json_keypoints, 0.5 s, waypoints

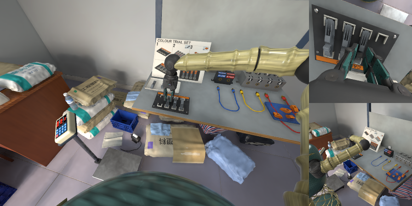R 699 58 47, 1 1 -100, 4 100 1, 26. Head 13 45. Camera 130 18 546, 69 16 -70, 23 -97 0
{"arm": {"points": [697.5, 57.4, 167.4, 697.8, 35.4, 47.2, 699.4, 81.5, 47.6]}, "head": [0.232, 0.778]}

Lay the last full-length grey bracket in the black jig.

{"arm": {"points": [757.4, 109.3, 184.6, 757.3, 87.3, 64.4, 759.3, 133.5, 64.8]}}
